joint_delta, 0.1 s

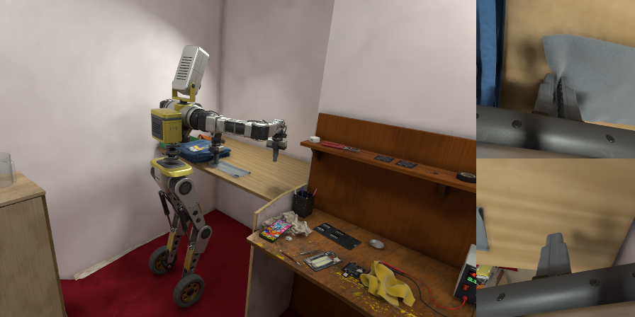R joints 88 71 -91 98 89 -87 2, 432 -381 970, 0 0 -100, 43 -90 0, 0. L joints 84 24 -114 115 72 -66 100, 324 52 839, 0 -5 -100, 10 -99 5, 8. Torso joints 443. Base. Camera -772 -1416 1492, 63 71 -32, 76 -65 6

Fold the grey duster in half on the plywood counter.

R500500500499500500500500 L497492501492501500500501 B500500500
